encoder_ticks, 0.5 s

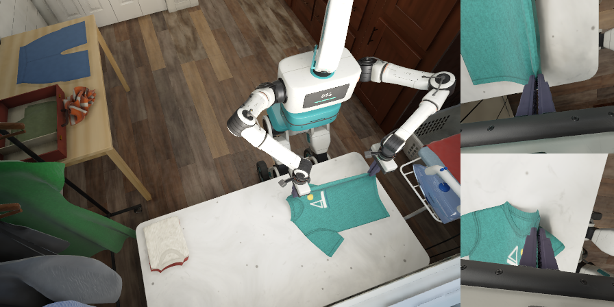R joints -54 143 40 108 -67 59 -38, 440 -224 838, 0 0 -100, -100 0 0, 4. L joints 112 34 -120 105 -76 69 -26, 441 158 838, -1 0 -100, -100 0 1, 5. Torso joints 284. Base. Camera 899 -561 2115, -51 7 -86, 26 96 -7
1434,3678,2500,3276,1281,2716,1612,4,3323,2439,680,3247,1184,2838,1749,5,284,0,0,2048

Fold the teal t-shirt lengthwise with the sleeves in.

1443,3677,2503,3276,1289,2725,1609,0,3328,2440,684,3247,1190,2846,1748,7,284,0,0,2048
